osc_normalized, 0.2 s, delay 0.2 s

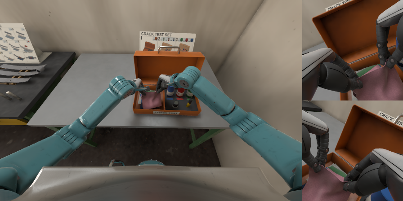R 517 -41 959, -4 35 -94, 97 23 4, 0, tips 15 38 125, 22 49 125, 5 48 125. L 503 42 950, 8 -34 -94, -99 -13 -4, 0, tips 18 -40 126, 19 -52 126, 5 -48 126. Base. Head 0 54. Camera 126 0 1399, 58 0 -81, 0 -100 0

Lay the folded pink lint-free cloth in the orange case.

[0.056, 0.011, -0.049, -0.012, 0.061, -0.001, 1.00, 0.000, 0.000, 0.000, 0.000, 0.000, 0.000, 0.000, 0.000, 0.000, 0.050, 0.012, -0.049, -0.011, 0.061, 0.011, 0.99, 0.000, 0.000, 0.000, 0.000, 0.000, 0.000, 0.000, 0.000, 0.000, 0.000, 0.000, 0.000, 0.000, 0.000]
